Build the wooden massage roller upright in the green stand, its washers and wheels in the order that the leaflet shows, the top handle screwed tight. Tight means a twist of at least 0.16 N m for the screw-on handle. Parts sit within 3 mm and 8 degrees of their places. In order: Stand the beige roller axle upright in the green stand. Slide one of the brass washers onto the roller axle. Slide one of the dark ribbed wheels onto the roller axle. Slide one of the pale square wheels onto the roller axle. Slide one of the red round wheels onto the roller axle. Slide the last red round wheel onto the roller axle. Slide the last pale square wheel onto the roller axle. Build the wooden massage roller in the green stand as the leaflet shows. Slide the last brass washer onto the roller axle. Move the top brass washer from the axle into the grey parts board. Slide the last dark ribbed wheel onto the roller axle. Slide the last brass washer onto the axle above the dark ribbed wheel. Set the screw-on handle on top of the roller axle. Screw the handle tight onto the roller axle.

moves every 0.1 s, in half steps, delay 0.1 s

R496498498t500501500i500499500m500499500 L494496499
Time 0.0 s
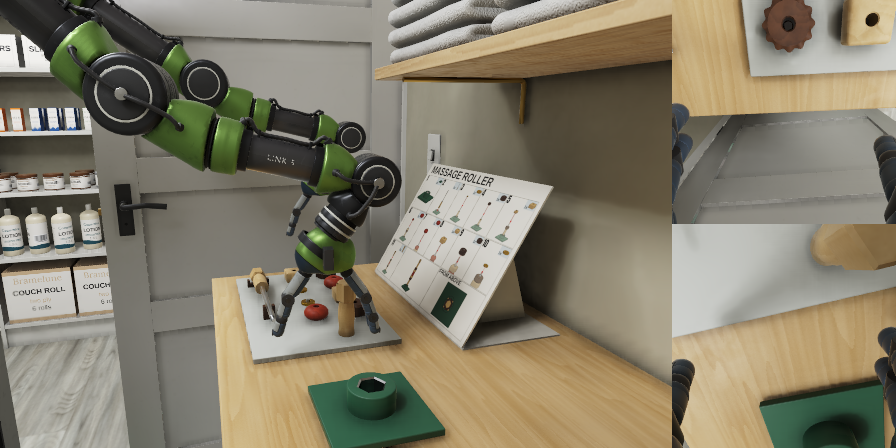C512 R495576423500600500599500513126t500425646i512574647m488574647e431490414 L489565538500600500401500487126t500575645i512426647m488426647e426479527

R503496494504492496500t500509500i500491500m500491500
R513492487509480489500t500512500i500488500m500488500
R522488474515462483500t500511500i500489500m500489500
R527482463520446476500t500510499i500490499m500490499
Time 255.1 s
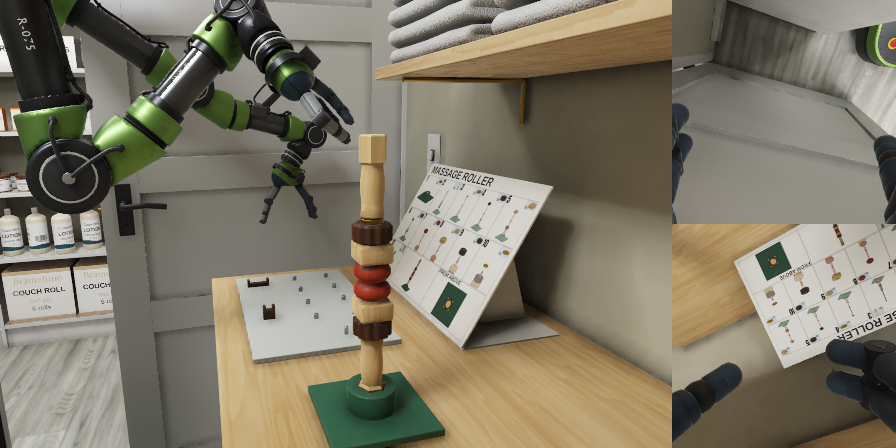C512 R503503439568571519499475597055t500463634i512535635m488535635e405516418 L466565581500600500411500454126t500575645i512426647m488426647e410479549

hold
hold
hold
hold
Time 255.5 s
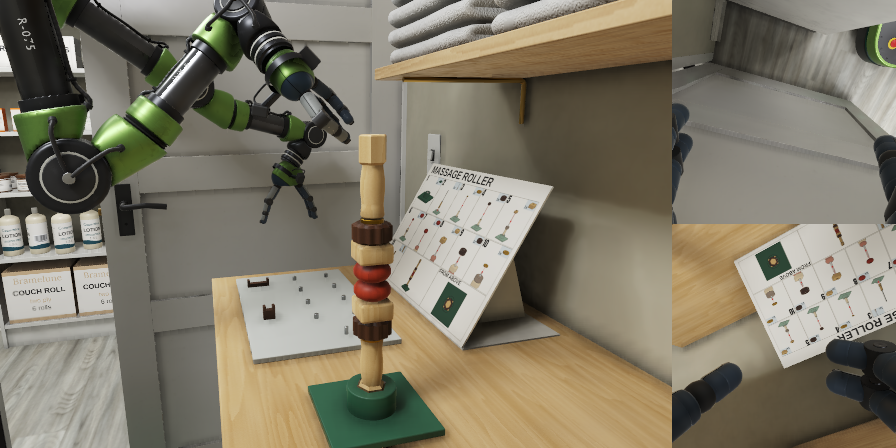C512 R503503439568571519499475597055t500463634i512535635m488535635e405516418 L466565581500600500411500454126t500575645i512426647m488426647e410479549

done
